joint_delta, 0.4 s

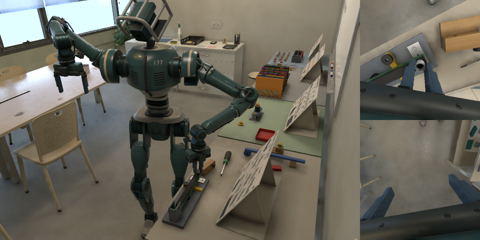R joints -20 138 36 107 -45 84 -142, 390 -254 483, 0 0 -100, 0 100 0, 110. L joints 46 64 -77 114 -118 72 -92, 351 285 80, 0 -2 -100, -59 81 -1, 19. Torso joints 493. Base. Camera 1439 436 925, -87 -18 -46, -19 98 -3

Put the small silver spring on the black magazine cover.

R499502501499501500500500 L499499498491501500491492 B500500500
